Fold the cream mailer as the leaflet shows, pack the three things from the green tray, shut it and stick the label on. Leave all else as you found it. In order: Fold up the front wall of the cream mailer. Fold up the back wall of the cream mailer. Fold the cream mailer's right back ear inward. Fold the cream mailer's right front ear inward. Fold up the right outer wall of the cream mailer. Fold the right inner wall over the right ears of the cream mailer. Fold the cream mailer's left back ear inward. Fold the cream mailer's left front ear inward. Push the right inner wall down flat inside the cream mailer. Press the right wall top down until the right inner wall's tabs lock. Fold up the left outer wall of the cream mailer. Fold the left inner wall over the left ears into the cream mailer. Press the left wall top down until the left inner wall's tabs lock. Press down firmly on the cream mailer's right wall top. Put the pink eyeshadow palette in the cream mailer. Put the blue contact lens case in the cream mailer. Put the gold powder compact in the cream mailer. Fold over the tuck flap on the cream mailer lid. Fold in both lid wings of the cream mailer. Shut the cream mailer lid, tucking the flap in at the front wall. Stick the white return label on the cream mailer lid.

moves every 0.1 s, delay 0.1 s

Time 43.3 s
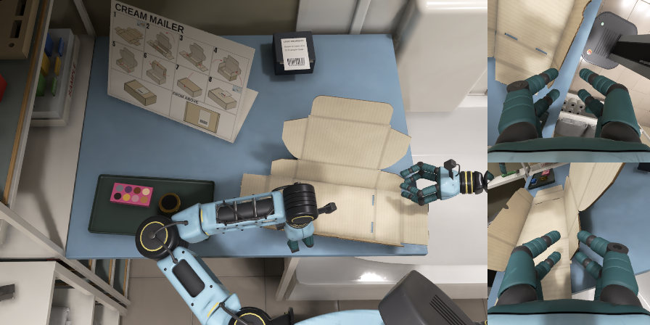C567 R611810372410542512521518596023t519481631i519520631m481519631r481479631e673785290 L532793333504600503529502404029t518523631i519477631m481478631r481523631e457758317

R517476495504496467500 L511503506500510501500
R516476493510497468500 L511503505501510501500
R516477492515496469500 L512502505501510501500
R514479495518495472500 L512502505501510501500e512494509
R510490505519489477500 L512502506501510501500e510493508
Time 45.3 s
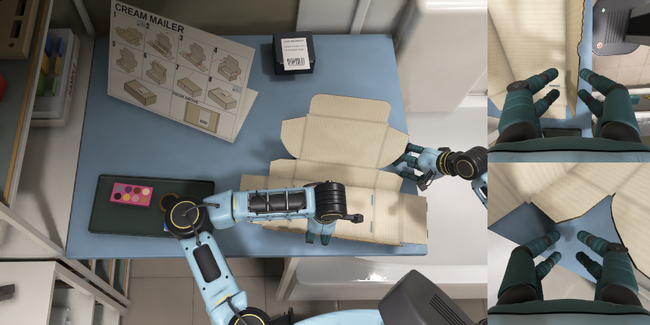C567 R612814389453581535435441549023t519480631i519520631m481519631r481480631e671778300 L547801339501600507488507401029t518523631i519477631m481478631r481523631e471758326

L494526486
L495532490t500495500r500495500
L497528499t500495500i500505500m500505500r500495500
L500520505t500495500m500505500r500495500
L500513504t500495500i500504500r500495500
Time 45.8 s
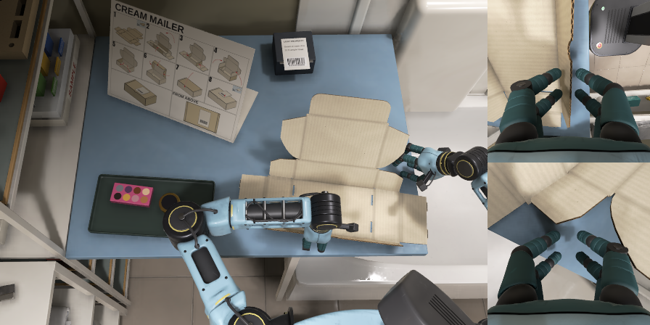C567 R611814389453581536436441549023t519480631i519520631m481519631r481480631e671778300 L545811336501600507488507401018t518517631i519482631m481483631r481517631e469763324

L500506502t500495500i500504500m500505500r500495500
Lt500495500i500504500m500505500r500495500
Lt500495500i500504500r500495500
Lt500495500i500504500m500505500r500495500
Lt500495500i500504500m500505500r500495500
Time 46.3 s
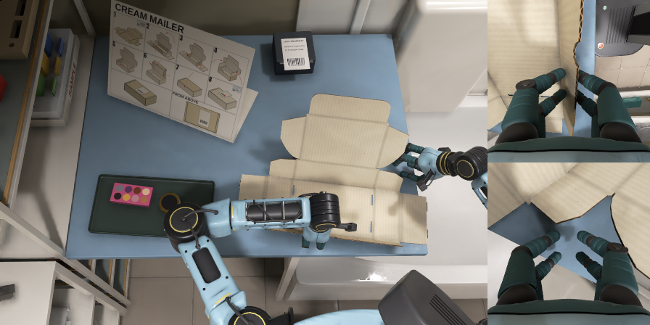C567 R612814389453581536436441549023t519480631i519520631m481519631r481480631e671778300 L545814338501600506488507401004t518509631i519488631m481489631r481510631e469764324

L500499500t500500499i500505500m500499500r500495500
L501498507497500500500t500494497i500507497m500508496r500492496
R501499501 L505497513493500501500t500486492i500519489m500521488r500480488
R509499507500496500500 L519497509494496501500t500478487i500529480m500531480r500470479
R517500513500492500500 L531498502497492501500t500478487i500531479m500532479r500469478e532499515
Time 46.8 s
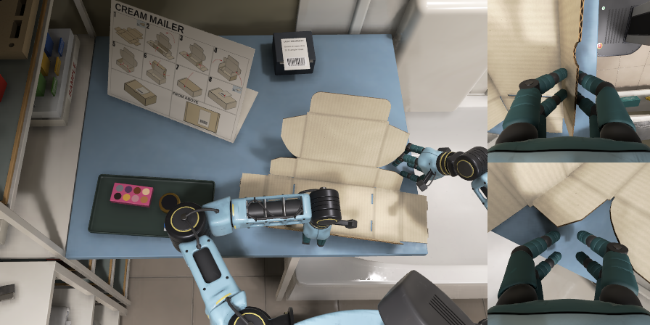C567 R612814389453581536436441549023t519480631i519520631m481519631r481480631e671778301 L546814340501600503487503401000t518506631i519491631m481492631r481506631e470764325

R516499511500492500500 L528499497499493500500i500530480
R509499505 Lm500530480
L504500497
hold
hold
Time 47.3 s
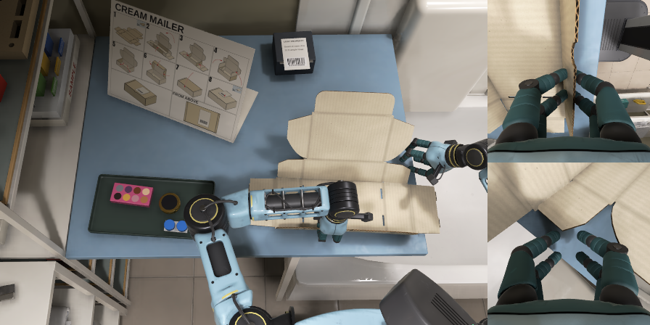C567 R617814392450581531432441544023t519480631i519520631m481519631r481480631e669777303 L555813340500600500495500400000t518505630i519492630m481493630r481506631e479764329

hold
hold
R496499483t500505500i500495500m500496500r500505500
R492498467
R490497455500498500500t500505500i500495500m500496500r500505500e522495473
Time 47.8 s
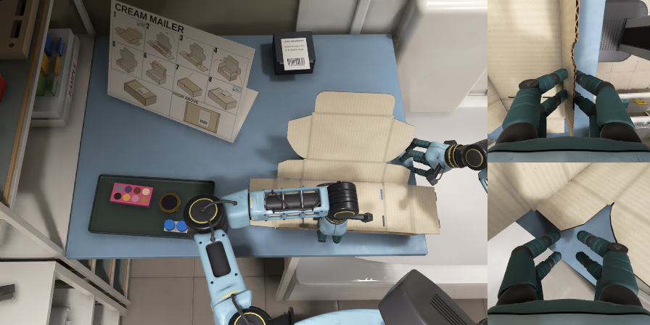C567 R616814391450581532432441543021t519482631i519519631m481519631r481481631e670777302 L555813340500600500495500400000t518505630i519492630m481493630r481506631e479764329

R487497453500495500500t500505500i500495500m500496500r500506500e520493475
R481498456499490500500t500505500i500495500m500496500r500505500
R473499462499487500500t500505500i500495500m500496500r500506500
R465500472499483500500t500505500i500495500m500496500r500506500
R460502481500481500500t500505500i500495500m500496500r500506500
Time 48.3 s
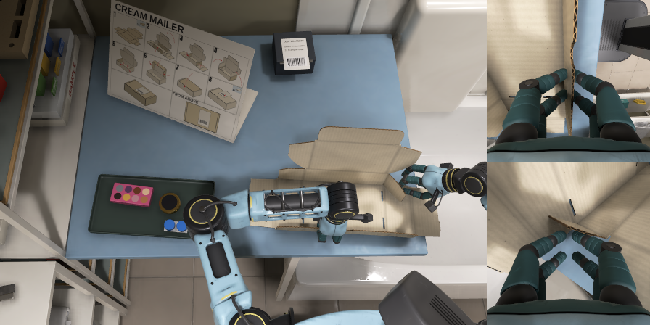C567 R610813373448581527428441537005t519490631i519511631m481512631r481489631e678775292 L555813340500600500495500400000t518505630i519493630m481493630r481505630e479764329

R458505494500482500500t500505500i500496500m500496500r500505500
R458509506500485500500i500496500m500496500
R460513516500490500500m500496500
R463516519i500498499m500500501r500503499 Lt500481489i500531479r500469478
R475512514t500505498i500494497m500497499r500508497
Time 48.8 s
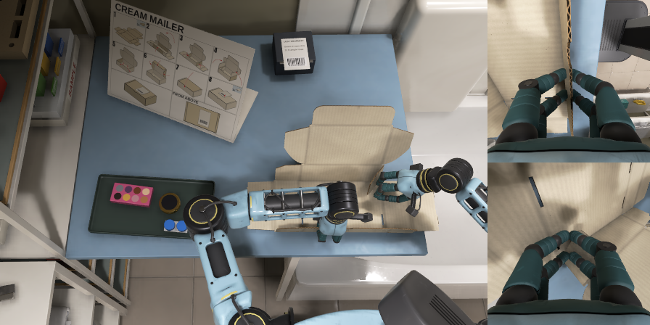C567 R592816370443581514421441519000t519494632i519507632m481507631r481493632e668781302 L555813340500600500495500400000t518504630i519491630m481493630r481506631e479764329

R490505505m500496498
R513496488500499500500r500507497
R531490474500498500500
R545485468500497500500
R551483468500496500500m500496498
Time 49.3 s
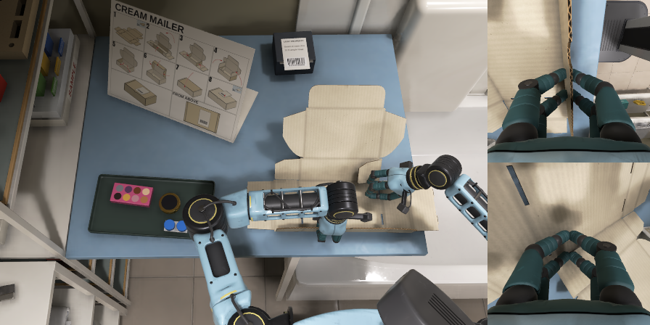C567 R590818370443581512421442517000t519495631i519507631m481507631r481495632e667782302 L555813340500600500495500400000t518504630i519491630m481493630r481506630e479764329

R552487467500496500500
R551492464500496500500t500503498e532473458
R546496460499496500500r500505497e530468455
R540498455499496500500m500496498
R527499448499496500500i500495497
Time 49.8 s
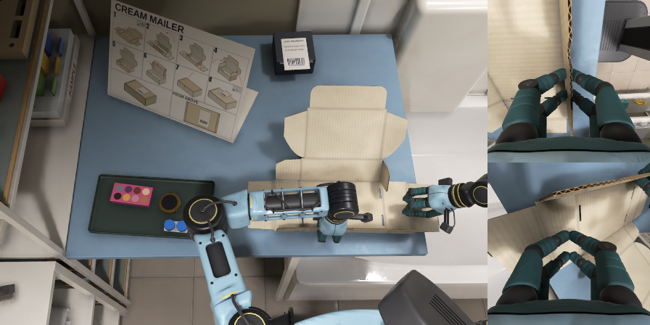C567 R613813356442581510420441512000t519495631i519507631m481508631r481495631e683771284 L555813340500600500495500400000t518504630i519491630m481493630r481506630e479764329

R514499441500495500500i500495498
R505499438499495500500i500496498
R500499440499496500500
R489499456499497500500t500503499
R477499475m500497499
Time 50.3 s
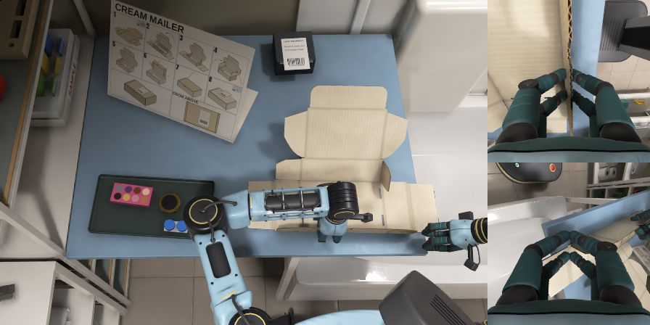C567 R620813332442581506419441507000t519495631i519507631m481508630r481495631e690748265 L555813340500600500495500400000t518504630i519491630m481493630r481506630e479764329

R472499497 Lt500482489i500532478
R475499514t500502499r500504498
R483499528i500496498
R490499536
R491500540
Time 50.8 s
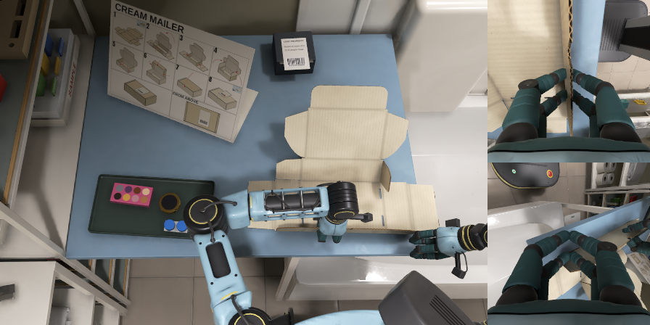C567 R611813330442581505419441507000t519494631i519507631m481508631r481495631e690755268 L555813340500600500495500400000t518504630i519492630m481493630r481506630e479764329

R488500540
R480500537e481535538
R472499531
R464499522
R459499512
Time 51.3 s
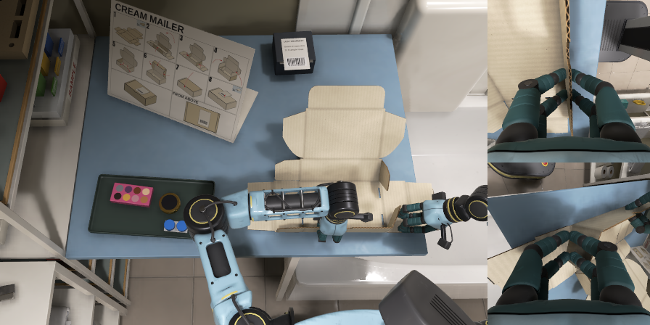C567 R605813347441581504419441507000t519494631i519507631m481508631r481495631e682773284 L555813340500600500496500400000t518504630i519491630m481493630r481506630e479764329

R458499501
R460499492i500498499
R472499490
R489499494
R512499500t500506497i500492496m500493496r500509495
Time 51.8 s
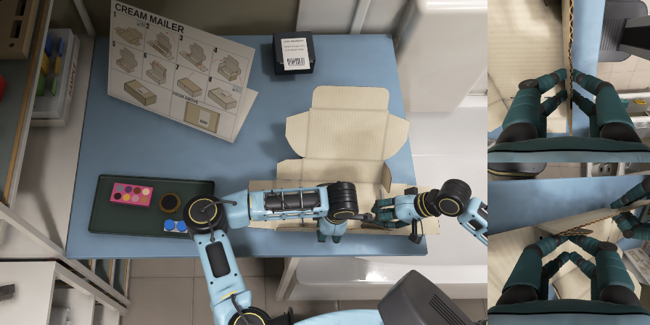C567 R588813349442581505419442507000t519494631i519507630m481508631r481495631e674780293 L555813340500600500495500400000t518505630i519492630m481493630r481506630e479764329

R533499505500501500500t500512494i500484492m500484492r500517491
R545498505500502500500t500511495i500485493m500485493r500516492
R549494503t500511495i500483492m500484492r500517491
R548488501500502500500t500513493i500480489m500481489r500520488
R544483502t500515492i500477487m500478488r500523486
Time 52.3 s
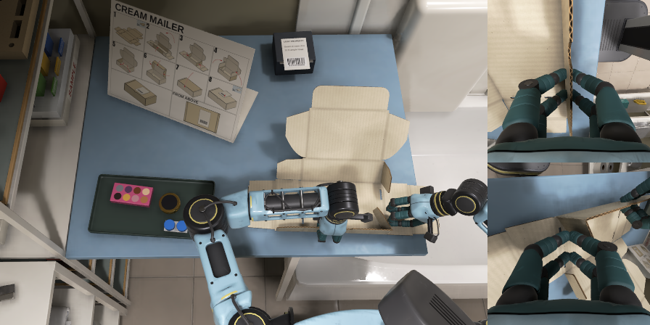C567 R601812350442581506419441508000t519496630i519506630m481507630r481496630e680776287 L555813340500600500495500400000t518505630i519492630m481493630r481506630e479764329

R529486501500501500500t500518490i500474484m500475485r500526483 Lt500482490r500469477
R514492500t499520488i500471481m500472482r500529480
Rt499522486i500468478m500469479r500532477
Rt500516491i500476485m500477486r500524484
Rt500509495i500485492m500486492r500515491
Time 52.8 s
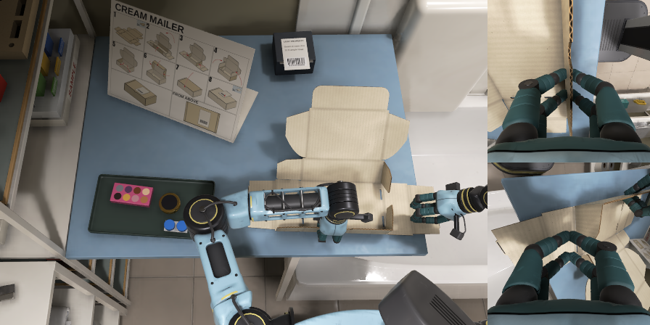C567 R613808351441581507420441509000t519496630i519506630m481506630r481497630e684770282 L555813340500600500495500400000t518505630i519492630m481493630r481506630e479764329

Rt500502499i500495498m500496498r500505497
Rt500500499i500498499m500499499r500502498
R499500499t500501499i500498499m500499499
hold
R498500500r500503499
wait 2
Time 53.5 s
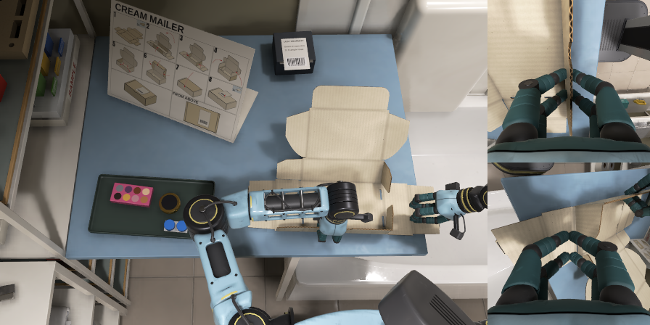C567 R613808351442581507420441509000t519494630i519507630m481508630r481495630e684770282 L555813340500600500495500400000t518505630i519492630m481493630r481506630e479764329

hold
R510496497500500501500t500501499m500498499
R522493495500499502500t500495500i500504500m500504500r500496500
R530491494500498502500t500484501i500515501m500514501r500484501
R531490493501498503500t500480501i500522501m500519501r500477501
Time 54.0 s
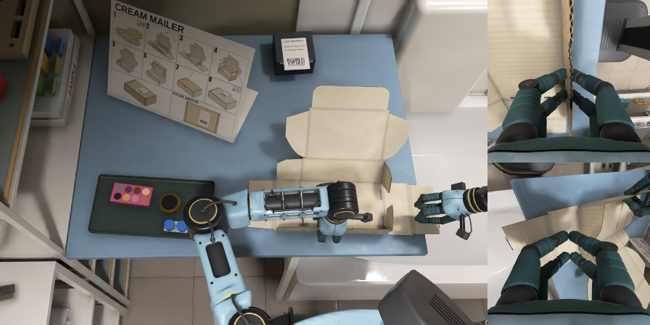C567 R617807351440580506420440509001t519491630i519509630m481510630r481493630e685768280 L555813340500600500495500400000t518505630i519492630m481493630r481506630e479764329

R531492494500498503500t500483501m500516501
R530496495500498503500t500491500i500510500 L499499499
R529504496500498502500 L499494502496500500500
R527511497500498502500m500501500r500499500 L499488504491500500500
R520515497500498502500t500501500 L499482507487500501500
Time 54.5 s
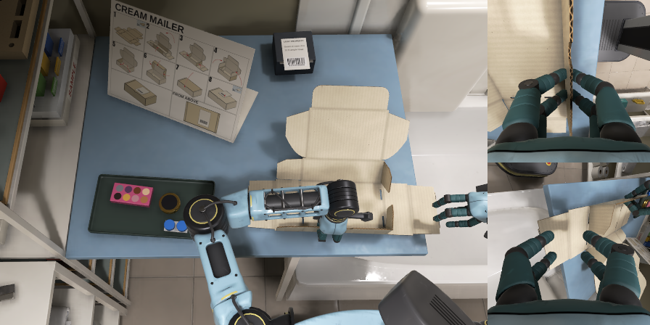C567 R631805349437577505423436506040t519471631i519528631m481528631r481472631e688761273 L555812341500600497495497400000t518505630i519492630m481493630r481506630e479764329

R512516498500497502500i500499500 L499480509485500501500
R504515499501498502500 L500481509485500500500
R499515499501498503500m500499500r500501500 L500483509487500500500e511490505
R497514499500498503500t500501500i500499500 L499489505491500500500e508490504
R495514499500498502500 Lt500483491i500532477
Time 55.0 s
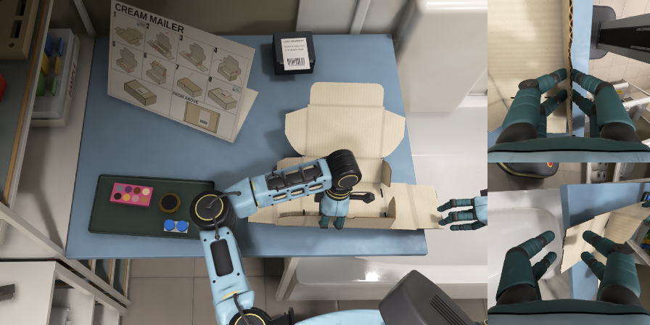C567 R635812349433574503426433503039t519473631i519528631m481527631r481472631e688762272 L555804344500597476495476403000t518505630i519492630m481493630r481506630e483762331

R491511499
R486506499
R482502500500500501500
R482499500500500502500
R485499500501500504500
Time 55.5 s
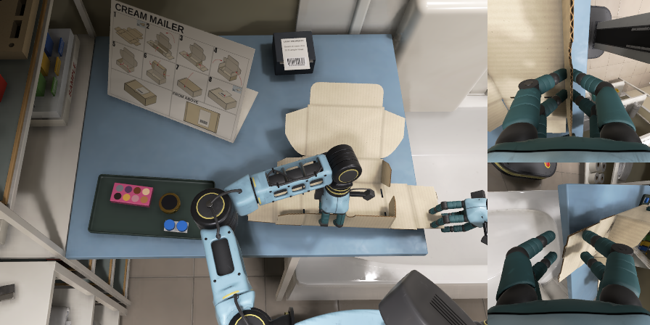C567 R630816349432573502427432502038t519473631i519527631m481527631r481473631e687766274 L555804344499597474495474404000t518505630i519492630m481493630r481506630e484760332

R489498499501500505500
R493494499501500506500
R495488499500500505500 L500500499501500500500
R495482499 L499505496504500500500e495497499
R493475499500500502500e502492502 L499510493509500499500e492496498
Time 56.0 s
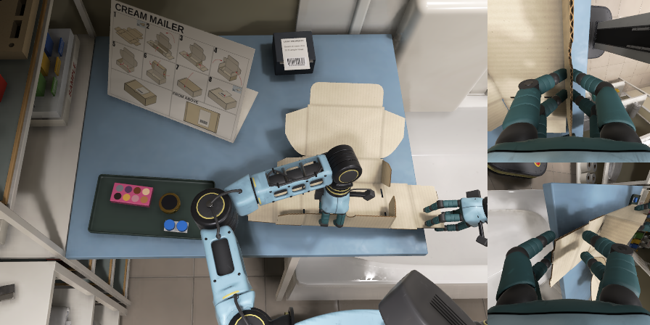C567 R626814349426568502432426502037t519473631i519527631m481527631r481473631e687767274 L555804344499597475495475403000t518505630i519492630m481493630r481506630e484760332

R489469499 L498516490513500499500
R484464499 L498518489515500499500
R478462500r500502499 L499519489515500499500
R473462500 L499517491513500499500
R467464501 L499513494508500500500
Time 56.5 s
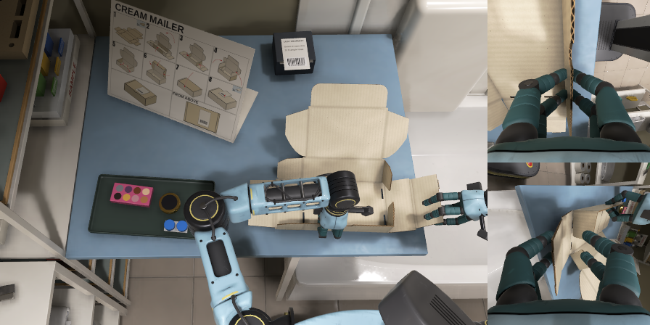C567 R620799349426567502433426502038t519473631i519527631m481527631r481472631e687764275 L555811341500600495495495400000t518505630i519492630m481493630r481506630e480760330

R463468501 L499509498
R460473501r500502500 L500505503498499501500
R459479500 L501502507495498501500
R462485501 L501502507495498500500
R467491501
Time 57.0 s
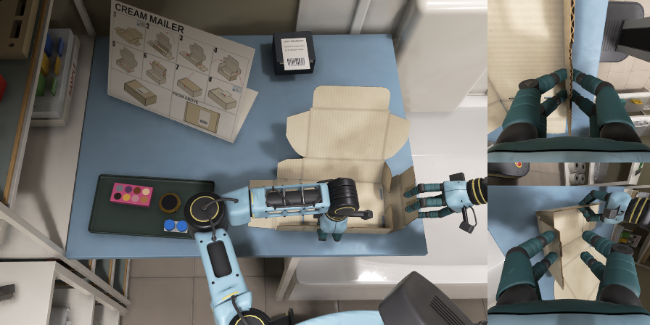C567 R604787349426567502433426502038t519473631i519527631m481527631r481474631e684768284 L555814342500600496497496400000t518505630i519493630m481493630r481505630e480761330

R479495500
R492498499t500501499
R512503499
R529508498
R540514498
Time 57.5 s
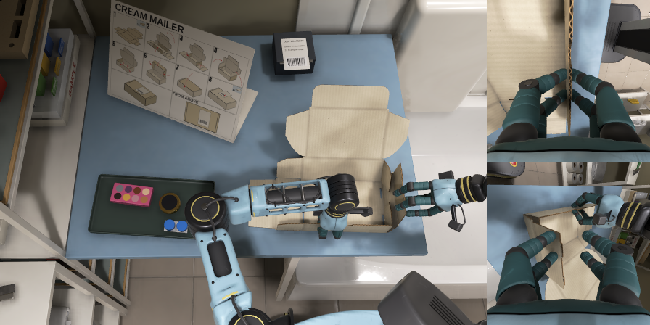C567 R600786349426567502433426502037t519474631i519527631m481527631r481474631e682770288 L555814342500600495497495400000t518505630i519492630m481493630r481505630e480761330

R544519498t500500501
R542520498e510485477
R539519498r500499500
R537513498
R536506498
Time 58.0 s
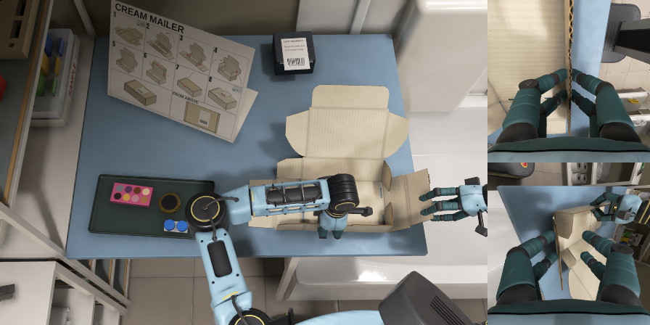C567 R618794349425566502434425502037t519474631i519527631m481527631r481474631e687764277 L555814342500600495497495400000t518505630i519492630m481493630r481505630e480761330

R534499498
R530495499
R520495498
R509497499
hold
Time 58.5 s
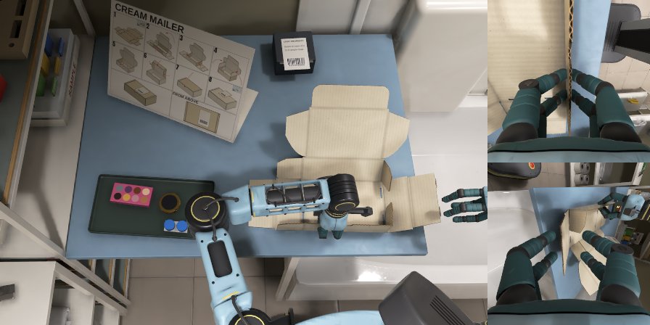C567 R632794348425567502433425502037t519474631i519527631m481527631r481474631e689759273 L555814342500600495497495400000t518505630i519492630m481493630r481505630e480761330

hold
hold
R503509507500500503500t500506500i500494500m500495500r500505500
R506519514500500507500
R509527519500500510500t500506500i500494500m500495500r500505500
R508529519500500510500t500506500i500494500m500495500r500505500
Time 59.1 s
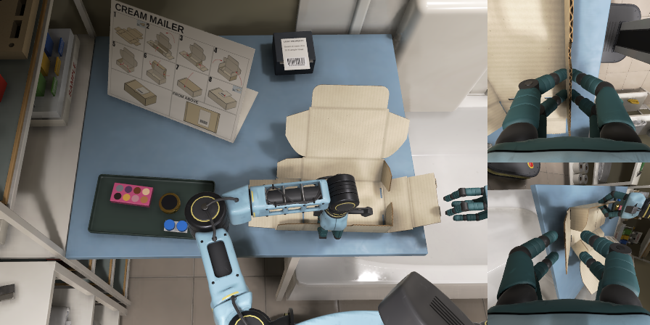C567 R633796351423564502436423502029t519478631i519523631m481524631r481477631e688762274 L555814342500600495497495400000t518505630i519492630m481493630r481505630e480761330

R506527517501500510500t500506500i500494500m500495500r500505500
R502524514501500510500t500506500i500494500m500495500r500505500
R496519510501501510500t500506500i500494500m500495500r500505500 L499502500
R490515505501501510500t500506500i500494500m500495500r500505500
R486511501501501511500t500506500i500494500m500495500r500505500
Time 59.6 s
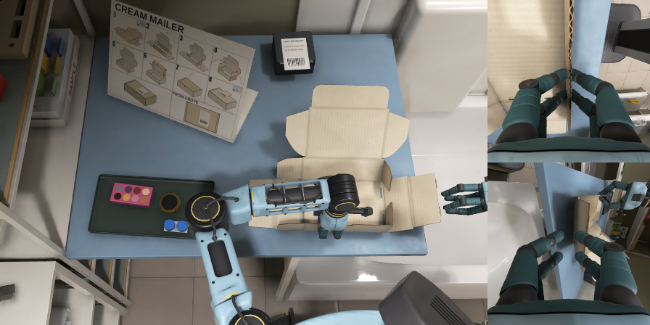C567 R635807358414550502450414501012t519487631i519515631m481517631r481483631e683773281 L555814342500600495497495400000t518505630i519492630m481493630r481505630e480761330

R485509500501500511500t500506500i500494500m500495500r500505500
R485506500500500510500t500505500i500494500m500495500r500505500e494511503
R486503500500500508500i500494500m500495500r500505500e496507503
R490501500m500495500r500505500
Rt500502499i500496499m500495500r500505500
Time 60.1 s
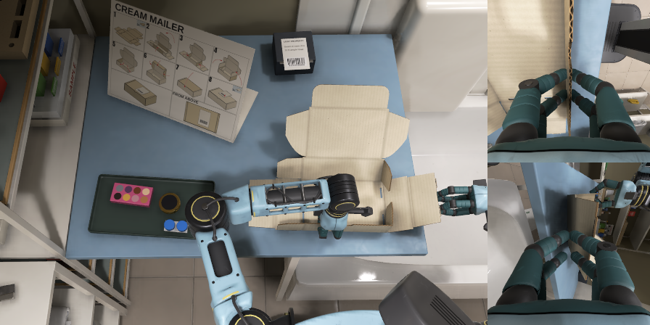C567 R629811359407536502464407501000t519494632i519508632m481510631r481491631e680779282 L555814342500600495497495400000t518505630i519492630m481493630r481505630e480761330

Rt500503498i500495498m500498499r500501499
Rt500505498i500492497m500496498r500504498
Rt500505498m500496498
R498498500
R494493502t500500499i500498498m500501499r500499499 L500502502
R490486505500499500500t500491499i500508499m500509500r500491500 L500502503500499500500
R484479505t500486499i500514499m500514500r500486500 L500502503
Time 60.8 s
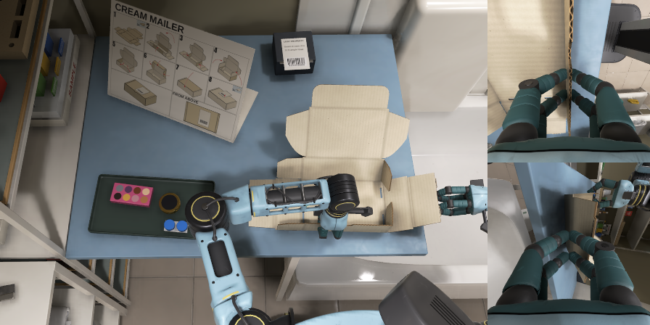C567 R627810359406535502465406501000t519494632i519507632m481507631r481493630e680779282 L555814342500600495497495400000t518505630i519492630m481493630r481505630e480761330

R479475503500500498500t500487500i500514500m500513501r500487501 L500502502
R473475501500500497500
R469477500500500495500
R466481500500500493500i500503500
R465484500500500491500t500499500
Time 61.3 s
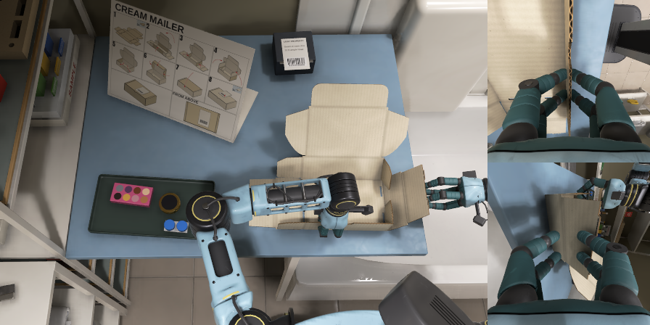C567 R618801360408538502462407501024t519479631i519520631m481521631r481479631e680777284 L556814343500600495498495400000t518505630i519492630m481493630r481505630e481761330

R464489500500500489500i500502500
R465493501500500487500i500502500
R472498501500500485500i500502500
R480502500500500484500e496492516
R486507500499501484500
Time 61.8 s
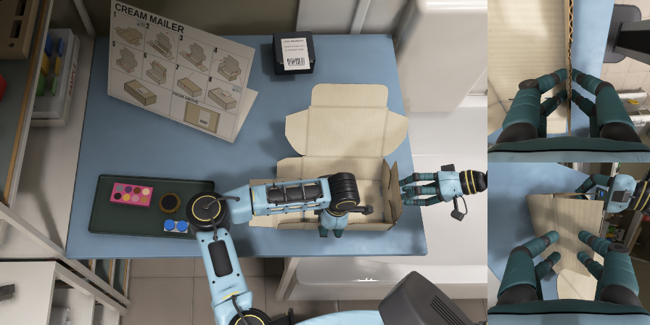C567 R603797361416554501446416501027t519479631i519522631m481521631r481479631e679776290 L556814343500600495498495400000t518505630i519492630m481493630r481505630e481761330

R488510500499501485500 L499502501499500500500
R488513499499500483500 L499502502497500500500
R489513499500500481500 L500501503494500500500
R491511500500500481500 L500501503494500500500
R493508500500500483500i500499500 L499502503494500500500
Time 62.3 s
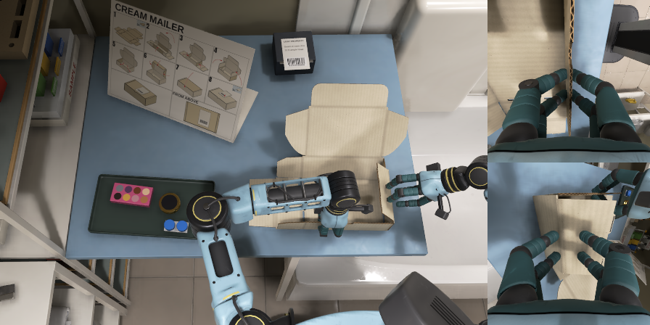C567 R598801360432573501427432501028t519478631i519523631m481522631r481479631e676774296 L556814343500600492498492400000t518505630i519492630m481493630r481505630e481761330

R495506500500500485500 L499502503495500500500
R496505500499500487500m500498500 L499502502496500500500
R497504500499500491500i500498500 L499502502497500500500
Rm500497499
Ri500497500m500496499
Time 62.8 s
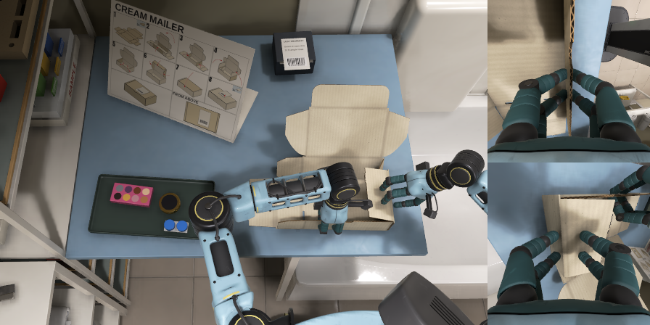C567 R597804361449586501414449502028t519478631i519523631m481524631r481479631e672772302 L556814344500599485498485401000t518505630i519493630m481493630r481505630e482762331

hold
Rm500496499
hold
Ri500496500m500497500
L500502500500500500500t500487494i500524485m500524486r500475484
L500502501503500500500t500496498i500509496m500509496r500491496
